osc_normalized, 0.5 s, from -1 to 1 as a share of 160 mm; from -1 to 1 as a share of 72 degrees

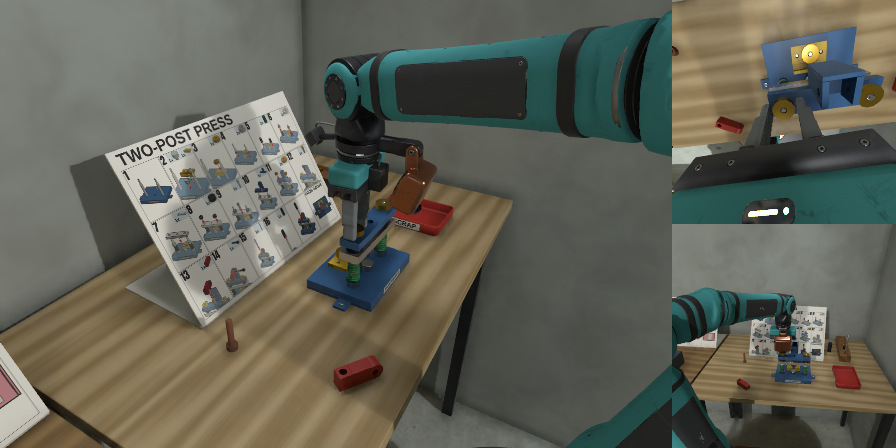R 370 -264 138, 0 0 -100, -20 -98 0, 33. Camera 245 383 530, 20 -84 -51, -97 -24 1

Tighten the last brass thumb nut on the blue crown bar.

[-0.002, -0.001, 0.000, 0.002, 0.001, 0.783, 0.40]
